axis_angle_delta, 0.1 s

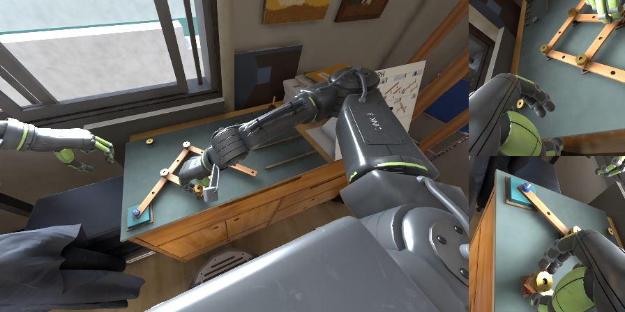R 345 -6 59, 0 -1 -100, 52 85 -1, 33, tips 15 23 125, 23 71 126, 6 71 125, -10 41 62, -22 40 57. L 488 243 133, 0 0 -100, -34 94 0, 36, tips 14 -22 124, 23 -73 126, 6 -72 125, -10 -40 66, -21 -39 60. Base. Head -21 51. Camera 93 -27 501, 58 -23 -78, -36 -93 0

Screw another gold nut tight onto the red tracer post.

right position: 0.0 0.1 0.1; rotation: 0.03 0.00 1.00 18.0; gripper: 3.3; thumb: 0.0 0.0 0.0; index: 0.0 0.0 0.0; middle: 0.0 0.0 0.0; ring: 0.0 0.0 0.2; little: 0.0 0.0 0.1
left position: 0.0 0.1 0.0; thumb: 0.0 0.0 0.0; index: 0.0 0.0 0.0; middle: 0.0 0.0 0.0; ring: 0.0 0.0 0.0; little: 0.0 0.0 0.0
base: 0.0 0.0 0.0
head: 0.1 0.0
